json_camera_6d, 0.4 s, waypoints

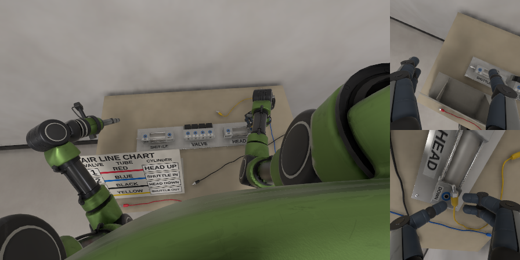R 310 -24 988, -10 26 96, -57 -80 16, 25, tips 0 -22 130, 12 21 130, -12 20 131. L -382 -14 712, -27 -2 96, 91 -34 25, 126, tips 0 75 145, 12 -74 147, -12 -74 147. Base. Head -19 67. Camera 1822, 0 -40 -92
{"right": {"position": [0.310, -0.024, 0.988], "rotation": [-0.812, 0.534, -0.235, -0.574, -0.803, 0.159], "gripper": 0.025, "thumb": [0.000, -0.022, 0.130], "index": [0.012, 0.021, 0.130], "middle": [-0.012, 0.020, 0.131]}, "left": {"position": [-0.382, -0.014, 0.712], "rotation": [-0.318, -0.941, -0.115, 0.907, -0.338, 0.250], "gripper": 0.126, "thumb": [0.000, 0.075, 0.145], "index": [0.012, -0.074, 0.147], "middle": [-0.012, -0.074, 0.147]}, "base": [0.000, 0.000, 0.000], "head": [-0.329, 1.162]}

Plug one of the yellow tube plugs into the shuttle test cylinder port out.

{"right": {"position": [0.310, -0.020, 0.999], "rotation": [-0.810, 0.538, -0.235, -0.578, -0.801, 0.159], "gripper": 0.015, "thumb": [0.000, -0.016, 0.129], "index": [0.012, 0.015, 0.130], "middle": [-0.012, 0.015, 0.130]}, "left": {"position": [-0.382, -0.014, 0.712], "rotation": [-0.318, -0.941, -0.115, 0.907, -0.338, 0.250], "gripper": 0.126, "thumb": [0.000, 0.075, 0.145], "index": [0.012, -0.074, 0.147], "middle": [-0.012, -0.074, 0.147]}, "base": [0.000, 0.000, 0.000], "head": [-0.329, 1.161]}
